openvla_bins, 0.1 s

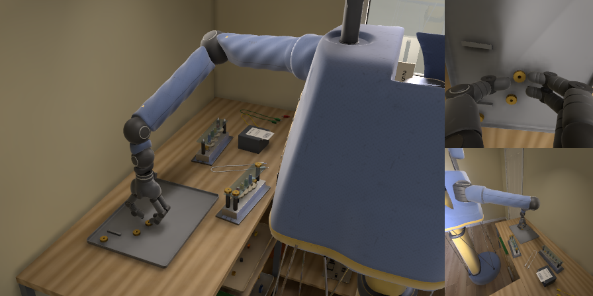R -270 257 1732, -1 86 50, 94 18 -29, 28, tips 0 -26 158, 15 24 160, -15 24 160. Base. Camera 1127, 1 -87 -50

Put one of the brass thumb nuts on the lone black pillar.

128 130 129 128 128 128 47 128 128 128 128 128 128 128 128 128 128 128 128
